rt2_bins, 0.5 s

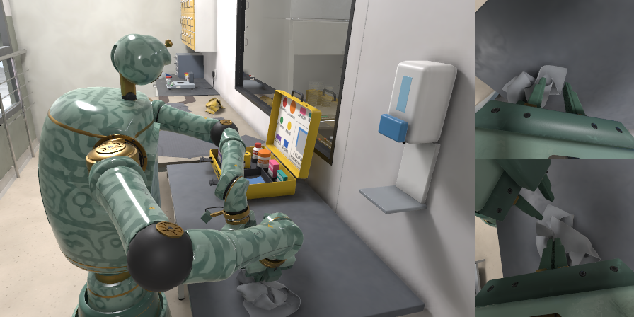R 403 -284 71, -6 46 -89, 99 13 1, 2. L 383 -201 59, 17 -11 -98, 57 82 1, 34. Base. Camera 223 -944 663, 16 91 -38, 99 -16 3

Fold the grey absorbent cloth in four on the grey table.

0 128 128 128 128 128 128 255 124 131 117 132 136 133 175 128 128 128
